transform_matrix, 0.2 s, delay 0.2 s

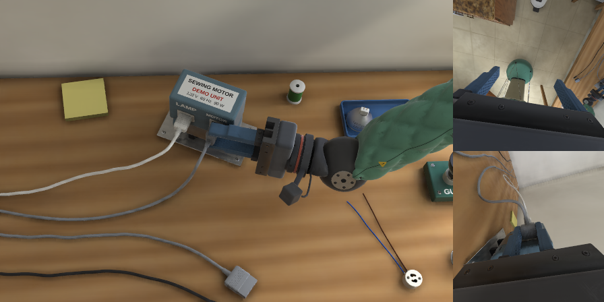R 453 -804 101, 96 -27 0, 0 0 100, 29. L 641 -35 562, 0 0 -100, 0 -100 0, 110. Camera 524 -327 954, -9 -46 -88, -100 7 6
right matrix: 0.274 0.002 0.962 0.453 0.962 -0.001 -0.274 -0.804 0.000 1.000 -0.002 0.101; gripper: 0.029
left matrix: 1.000 0.000 -0.002 0.641 0.000 -1.000 0.003 -0.035 -0.002 -0.003 -1.000 0.562; gripper: 0.110

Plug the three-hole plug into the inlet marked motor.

right matrix: 0.274 0.003 0.962 0.453 0.962 -0.002 -0.274 -0.803 0.001 1.000 -0.003 0.101; gripper: 0.049
left matrix: 1.000 -0.001 -0.001 0.641 -0.001 -1.000 0.002 -0.034 -0.001 -0.002 -1.000 0.562
